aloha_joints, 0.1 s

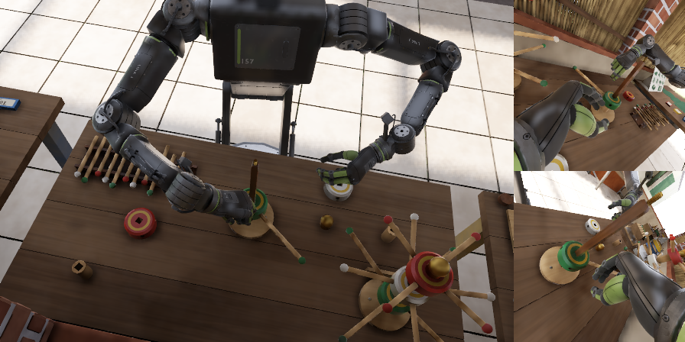R joints 65 30 -63 84 99 -78 -69, 485 -58 170, 14 8 -99, -39 92 2, 13, tips 15 34 124, 24 61 125, 7 62 125, -10 40 66, -21 39 60. L joints -20 70 -3 123 131 -33 -6, 328 174 193, -23 -88 -43, -96 27 -4, 27, tips 15 -26 124, 23 -68 125, 6 -68 125, -10 -40 66, -21 -39 59. Torso joints 427. Base. Camera 893 -44 1073, -52 3 -85, -2 100 5
[-0.354, 1.219, -0.059, 2.143, 2.280, -0.583, -0.105, 0.28, 0.015, -0.026, 0.124, 0.023, -0.068, 0.125, 0.006, -0.068, 0.125, -0.010, -0.040, 0.066, -0.021, -0.039, 0.059, 1.138, 0.524, -1.096, 1.471, 1.723, -1.362, -1.212, 0.13, 0.015, 0.034, 0.124, 0.024, 0.061, 0.125, 0.007, 0.062, 0.125, -0.010, 0.040, 0.066, -0.021, 0.039, 0.060, 0.427, 0.000, 0.000, 0.000]

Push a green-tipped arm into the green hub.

[-0.274, 1.213, -0.079, 2.132, 2.185, -0.552, -0.221, 0.31, 0.015, -0.024, 0.125, 0.023, -0.070, 0.126, 0.006, -0.069, 0.126, -0.010, -0.041, 0.066, -0.021, -0.039, 0.059, 1.042, 0.725, -1.043, 1.644, 1.767, -1.309, -1.144, 0.14, 0.015, 0.033, 0.125, 0.024, 0.061, 0.125, 0.007, 0.062, 0.125, -0.010, 0.040, 0.067, -0.021, 0.039, 0.060, 0.426, 0.000, 0.000, 0.000]
